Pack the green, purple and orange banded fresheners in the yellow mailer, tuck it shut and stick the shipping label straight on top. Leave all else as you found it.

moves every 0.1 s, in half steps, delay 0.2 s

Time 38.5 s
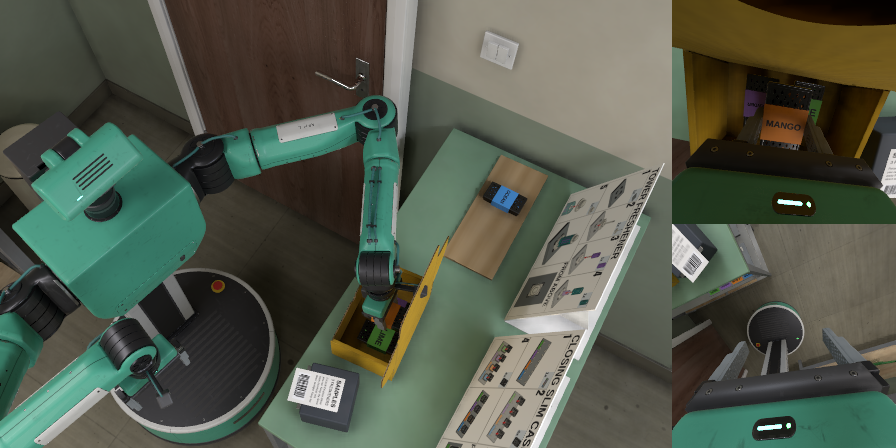C560 R403825343500600500432500427110e329786288 L517877398515599493458500409056e509816495

L497518500
L497508500500500500513
L497502500
hold
hold
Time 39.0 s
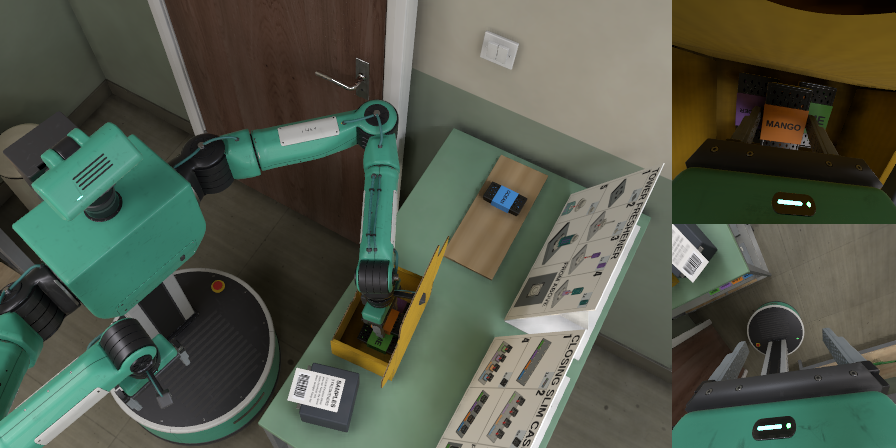C560 R403825343500600500432500427110e329786288 L517885399516598492458500409069e509820495

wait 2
L499472502498504499500
L500444503498510499494
L504428514496520499500
L508430528496530499494
L511438539494536498500
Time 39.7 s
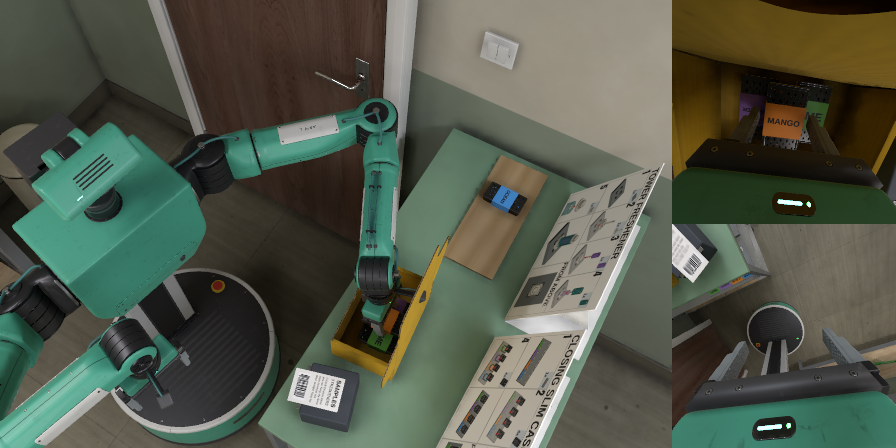C560 R403825343500600500432500427110e329786288 L517880399516598492455500411066e509818496

L513446543494538498497
L516448546494540498500e478492555
L516448546494540498497
L517448544494540498500
L520452544495540496497
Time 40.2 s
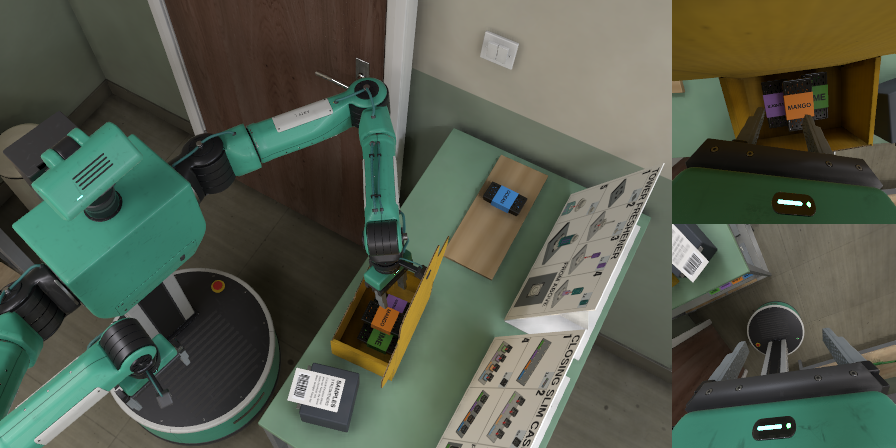C560 R403825343500600500432500427110e329786288 L520865408513598482429497429057e504816510

L527452542495540496500
L533454542494540498497
L535454539494540498500
L535456542495540496497
L534454540495540496500
